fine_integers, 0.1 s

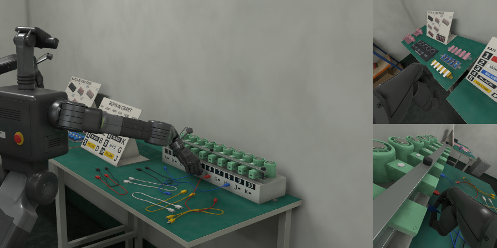R 565 -418 24, 25 -14 -96, -35 -93 5, 4, tips 17 33 107, 18 59 109, 7 45 63, -10 43 57, -22 42 51. L 474 428 320, 15 -26 -95, -65 -75 11, 14, tips 17 -27 107, 17 -67 108, 7 -44 74, -10 -40 66, -21 -39 59. Base. Camera -1198 -1433 776, 83 50 -25, 52 -85 1
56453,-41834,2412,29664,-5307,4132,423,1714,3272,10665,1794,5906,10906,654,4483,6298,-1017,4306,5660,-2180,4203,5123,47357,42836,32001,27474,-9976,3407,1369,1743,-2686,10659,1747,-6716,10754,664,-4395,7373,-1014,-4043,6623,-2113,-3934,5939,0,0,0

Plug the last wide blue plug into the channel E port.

56860,-42020,2470,29547,-5571,4156,0,1969,4820,9838,2225,4273,9870,652,4476,6344,-1032,4304,5674,-2122,4166,5149,47366,42823,31998,27486,-9981,3393,1407,1757,-2607,10665,1748,-6710,10758,665,-4396,7384,-1020,-4078,6598,-2075,-3938,5956,8,13,1
